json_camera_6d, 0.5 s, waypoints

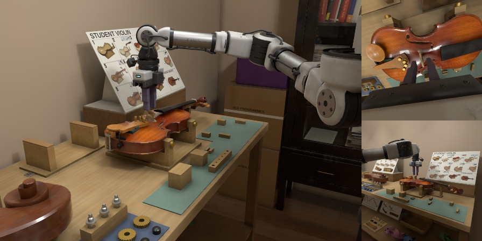R -102 -50 1081, 0 95 33, 48 -29 83, 25. Base. Camera 464, 0 -95 -33
{"arm": {"position": [-0.102, -0.050, 1.081], "rotation": [-0.878, -0.158, 0.452, 0.479, -0.286, 0.830], "gripper": 0.025}, "base": [0.000, 0.000, 0.000]}

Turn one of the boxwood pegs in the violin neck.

{"arm": {"position": [-0.081, -0.138, 1.092], "rotation": [-0.877, -0.158, 0.453, 0.480, -0.287, 0.829], "gripper": 0.081}, "base": [0.000, 0.000, 0.000]}
